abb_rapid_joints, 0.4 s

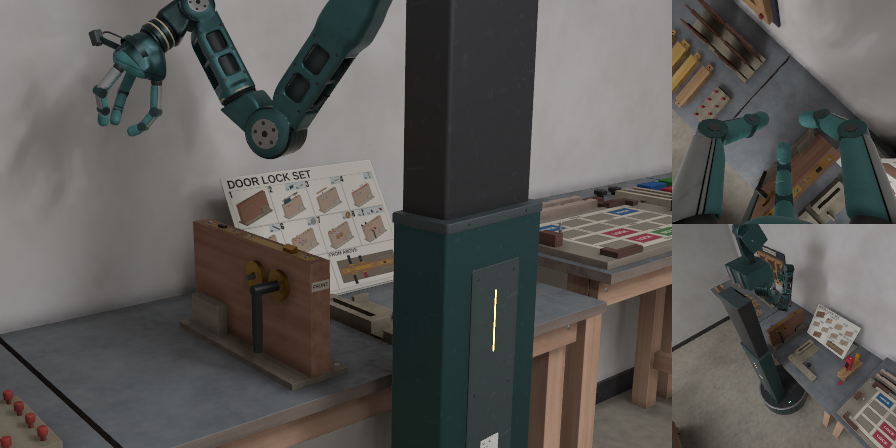R joints -24 28 122 49 -105 132, 450 282 421, 27 30 -91, 18 -95 -26, 42, tips 0 -29 152, 26 15 152, -25 15 152. Torso joints 794. Base. Camera -925 1018 592, 72 -66 -23, -68 -74 0
MoveAbsJ [-24.5,28.2,122.2,48.7,-104.5,132.2], vmax, fine, tool0;
g_MoveTo 42.3;
Set_thumb [0.0,-29.2,152.1];
Set_index [25.8,14.9,152.1];
Set_middle [-25.4,14.7,152.0];
Set_torso [793.6];
Set_base [0.0,0.0,0.0];

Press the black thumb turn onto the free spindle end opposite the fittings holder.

MoveAbsJ [-24.5,28.1,122.6,48.8,-104.7,132.5], vmax, fine, tool0;
g_MoveTo 42.7;
Set_thumb [0.0,-29.4,152.2];
Set_index [25.8,15.2,152.1];
Set_middle [-25.8,14.6,152.1];
Set_base [-5.0,0.0,-1.3];
